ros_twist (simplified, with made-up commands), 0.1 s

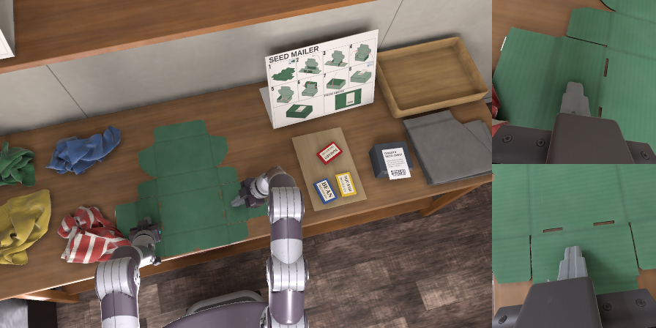R 484 -149 21, 1 61 -79, 100 0 1, 0. L 491 169 21, 65 0 -76, 0 -100 0, 0. Base. Camera 95 -93 1390, 36 -9 -93, -24 -97 0

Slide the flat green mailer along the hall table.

right_twist: {linear: {x: -0.017, y: -0.045, z: -0.013}, angular: {x: 0.00, y: 0.00, z: 0.00}}
right_gripper: {position: 0.000}
left_twist: {linear: {x: -0.023, y: -0.040, z: 0.003}, angular: {x: 0.00, y: 0.00, z: 0.00}}
left_gripper: {position: 0.000}
cmd_vel: {linear: {x: 0.000, y: 0.000}, angular: {z: 0.00}}
